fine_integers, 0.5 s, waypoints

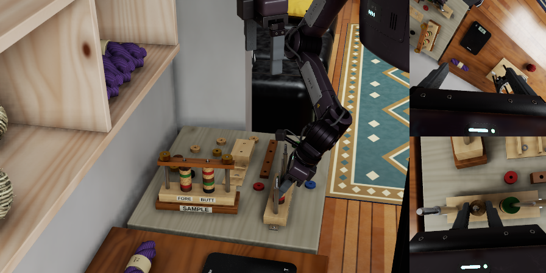R 338 -89 66, 42 -26 -87, -53 -85 0, 30. L 504 175 586, 0 0 -100, 0 100 0, 110. Base. Camera 902 1121 1014, -25 -83 -50, -95 31 -4
33797,-8892,6558,27928,-7995,7390,3010,50397,17537,58599,-10,-31405,-3,11000,0,0,0

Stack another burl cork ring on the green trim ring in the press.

33703,-8809,6678,27922,-8001,7417,4610,50418,17525,58592,-10,-31410,-3,11000,6,4,1
